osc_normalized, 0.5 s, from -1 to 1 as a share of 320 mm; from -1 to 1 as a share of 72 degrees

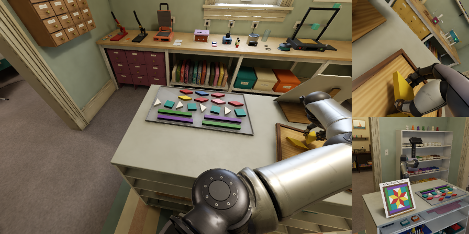R -137 -711 61, 1 0 -100, -96 -29 -1, 30, tips 13 18 105, 20 60 105, 5 60 105, -8 35 47. Base. Head -50 47. Camera 99 -64 555, 44 -52 -73, -77 -64 0

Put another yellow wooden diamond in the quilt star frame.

[-0.049, -0.010, -0.010, 0.000, -0.001, -0.018, 0.63, 0.000, 0.000, 0.000, 0.000, 0.000, 0.000, 0.000, 0.000, 0.000, 0.000, 0.000, 0.000, 0.000, 0.000, 0.000, 0.000, 0.000]
